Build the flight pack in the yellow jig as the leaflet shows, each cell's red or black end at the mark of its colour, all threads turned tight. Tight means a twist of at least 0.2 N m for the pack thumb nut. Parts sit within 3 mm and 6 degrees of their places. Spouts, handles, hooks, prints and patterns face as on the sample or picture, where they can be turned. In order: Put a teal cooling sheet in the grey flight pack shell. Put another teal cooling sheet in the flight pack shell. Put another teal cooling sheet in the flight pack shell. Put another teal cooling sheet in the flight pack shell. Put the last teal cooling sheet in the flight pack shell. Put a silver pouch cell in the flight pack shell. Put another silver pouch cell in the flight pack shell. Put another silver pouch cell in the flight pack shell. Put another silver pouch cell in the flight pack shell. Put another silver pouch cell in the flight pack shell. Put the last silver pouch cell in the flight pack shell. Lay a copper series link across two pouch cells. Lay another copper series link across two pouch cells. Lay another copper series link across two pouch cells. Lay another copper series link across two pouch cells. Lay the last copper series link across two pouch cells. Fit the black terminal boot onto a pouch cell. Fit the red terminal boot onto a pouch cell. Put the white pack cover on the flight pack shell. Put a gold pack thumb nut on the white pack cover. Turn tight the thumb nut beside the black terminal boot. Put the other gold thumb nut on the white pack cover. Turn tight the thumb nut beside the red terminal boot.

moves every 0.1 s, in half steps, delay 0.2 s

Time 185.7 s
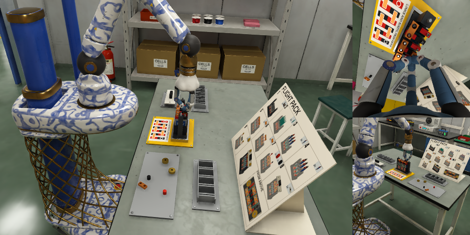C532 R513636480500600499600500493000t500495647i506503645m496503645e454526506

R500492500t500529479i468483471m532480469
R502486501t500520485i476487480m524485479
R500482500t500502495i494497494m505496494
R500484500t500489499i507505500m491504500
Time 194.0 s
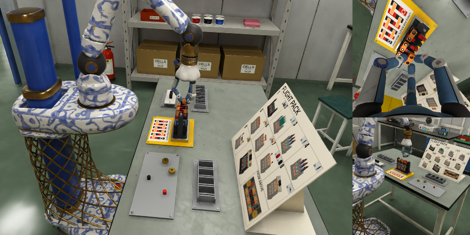C532 R513629485496600499600504498016t500482647i513508646m487508646e450524508

R499508502
hold
hold
R502502497499502502500
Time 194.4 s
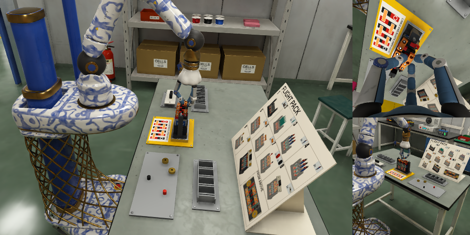C532 R515634489496600500600504494016t500482646i513508646m487508646e454526509

R502506497
R501510498499502502500
R498512499
R500514500
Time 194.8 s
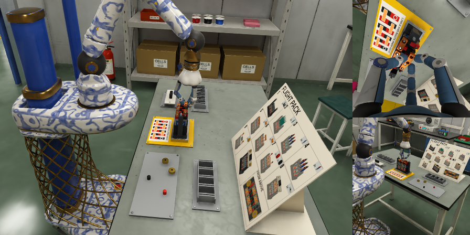C532 R515634488495600500600505493016t500482646i513508646m487508646e455526509

R501516498t500503499i499499500
Rt500501500m500499500
Rt500499500i501500500m499500500
Rt500498500i502501500m498501500
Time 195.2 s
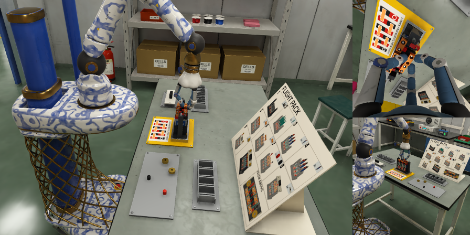C532 R515637488495600500600505492015t500483646i513508645m487508646e456527509

Rt500498500i503501500m497501500
hold
R500500500
hold
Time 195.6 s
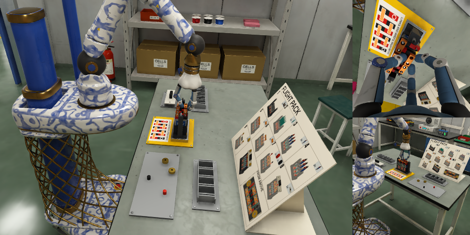C532 R515638488495600500600505492020t500480647i514509646m486509646e457527509

hold
R494482501499498494500i501501500m498501500
R491466503499498490500t500503500i499499501m501499501
R491472503t500505500i497498501m503498501
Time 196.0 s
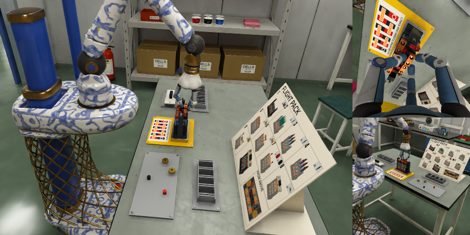C532 R515638488495600500600505492021t500480647i515509646m485509646e457527509

R497488501t500505500
Rt500505500i496497500m505497500
R500500500t500505500i495497500m505497500
R500502500t500505500i495497500m505497500
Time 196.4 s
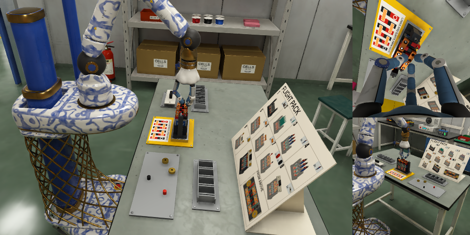C532 R514633489500600499600500493015t500485647i513508647m487508647e451524509

R500506500t500505500i495497500m505497500
R500508500t500505500i495497500m505497500
R500510500t500505500i495497500m505497500
R500514500t500502500i498499499m502499499
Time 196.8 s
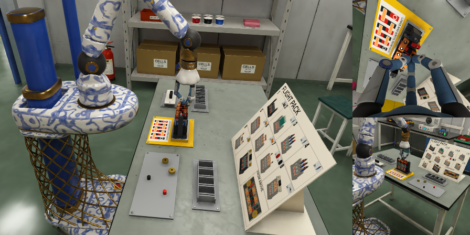C532 R514634489499600499600501493003t500490647i508505647m492505647e451524509

R500520500t500505497i493497496m507496496
R499518502t500505497i493496496
R497516501t500510495i488493493m512493493
R497516501t500520488i476486482m525486482
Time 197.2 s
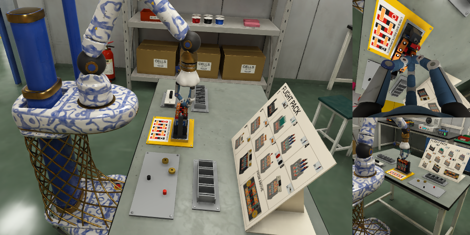C532 R514636488500600499600500493000t500492647i507503647m494503647e452525509

Rt500529480i466481469m534481469
Rt500529479i466481467m534480467
R497512501i466481468m534481468
R498502499
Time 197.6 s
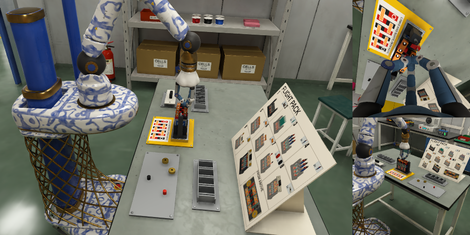C532 R514636489500600499600500493000t500493646i505502646m496502646e453525509

R498492499i467482469m533481469
R500484500t500520486i475487479m525486479
R500480500t500503496i494497494m506497494
R500486500t500491500i508506500m491505500
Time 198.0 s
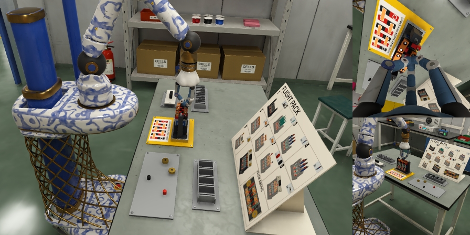C532 R514635488499600499600501493000t500494646i505502646m495502646e452525509

R500490500t500490501i509506501m490506501
hold
hold
Rt500498500
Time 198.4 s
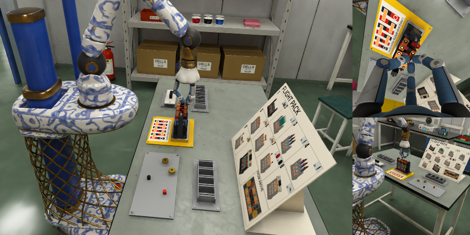C532 R514632489499600499600501493011t500485646i512506646m489506646e450524508

Ri501501500m499501500
R500496500t500498500i502501500m498501500
R497484493t500497500i503502500m497502500
R493472481500502500500
R482470455500506500500
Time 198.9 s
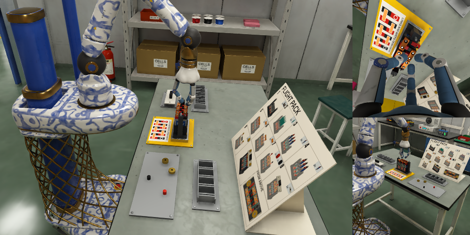C532 R514632489499600499600501493019t500482647i515508647m485509647e450524508

R471478428500508500500
R463492411500508500500e492496483
R460504404500508500500
R460514404500510500500
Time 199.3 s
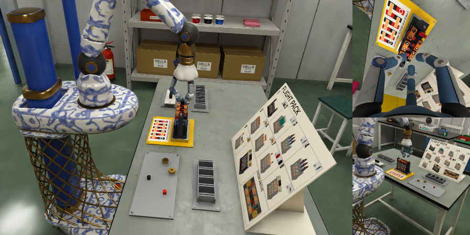C532 R510627480500600500599500490024t500480647i517510647m483510647e446522505

R459520402499510502500
R460524404499510502500
R461528405499510502500
R463532407498510499500
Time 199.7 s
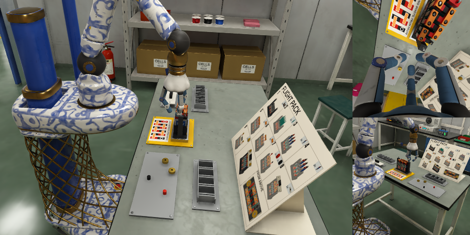C532 R502629460500600500599500483024t500480647i517510647m482510647e448523501

R462534408498508499500
R461538410500508500500
R463544411499510502500
R464548412497510501500
